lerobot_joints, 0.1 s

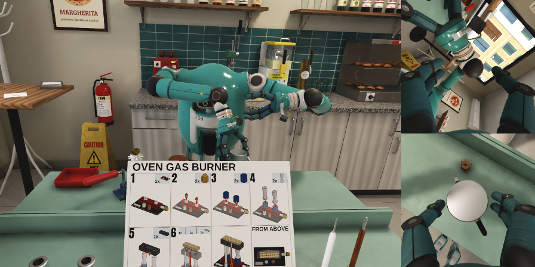R joints 100 20 -74 74 77 -63 121, 541 160 149, 34 37 -87, 73 -68 0, 86, tips 0 -52 146, 12 51 147, -12 51 147. L joints 48 73 -21 96 -31 61 -26, 475 187 325, 12 -98 -17, 62 -6 78, 89, tips 0 54 145, 12 -53 147, -12 -53 147. Torso joints 480. Base. Camera 1465 152 570, -93 -13 -35, -15 99 4
{"right_j1.pos": 100.4, "right_j2.pos": 20.1, "right_j3.pos": -74.5, "right_j4.pos": 74.3, "right_j5.pos": 77.1, "right_j6.pos": -62.8, "right_j7.pos": 121.3, "right_grip.pos": 68, "right_thumb_x.pos": 0.0, "right_thumb_y.pos": -52.4, "right_thumb_z.pos": 145.6, "right_index_x.pos": 11.5, "right_index_y.pos": 50.7, "right_index_z.pos": 147.0, "right_middle_x.pos": -11.5, "right_middle_y.pos": 51.0, "right_middle_z.pos": 146.8, "left_j1.pos": 48.4, "left_j2.pos": 73.1, "left_j3.pos": -21.2, "left_j4.pos": 96.3, "left_j5.pos": -30.8, "left_j6.pos": 61.3, "left_j7.pos": -26.5, "left_grip.pos": 71, "left_thumb_x.pos": 0.0, "left_thumb_y.pos": 53.6, "left_thumb_z.pos": 145.4, "left_index_x.pos": 11.5, "left_index_y.pos": -52.9, "left_index_z.pos": 146.7, "left_middle_x.pos": -11.5, "left_middle_y.pos": -52.7, "left_middle_z.pos": 146.8, "t1.pos": 479.8, "forward.pos": 0.0, "left.pos": 0.0, "turn_left.pos": 0.0}

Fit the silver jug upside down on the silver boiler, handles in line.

{"right_j1.pos": 101.0, "right_j2.pos": 21.5, "right_j3.pos": -73.8, "right_j4.pos": 76.4, "right_j5.pos": 77.5, "right_j6.pos": -63.9, "right_j7.pos": 122.0, "right_grip.pos": 69, "right_thumb_x.pos": 0.0, "right_thumb_y.pos": -52.7, "right_thumb_z.pos": 145.6, "right_index_x.pos": 11.5, "right_index_y.pos": 51.2, "right_index_z.pos": 146.9, "right_middle_x.pos": -11.5, "right_middle_y.pos": 51.9, "right_middle_z.pos": 146.6, "left_j1.pos": 48.4, "left_j2.pos": 73.1, "left_j3.pos": -21.2, "left_j4.pos": 96.4, "left_j5.pos": -30.8, "left_j6.pos": 61.3, "left_j7.pos": -26.5, "left_grip.pos": 71, "left_thumb_x.pos": 0.0, "left_thumb_y.pos": 53.4, "left_thumb_z.pos": 145.3, "left_index_x.pos": 11.5, "left_index_y.pos": -53.2, "left_index_z.pos": 146.7, "left_middle_x.pos": -11.5, "left_middle_y.pos": -53.1, "left_middle_z.pos": 146.8, "t1.pos": 479.8, "forward.pos": 0.2, "left.pos": 0.2, "turn_left.pos": 0.0}
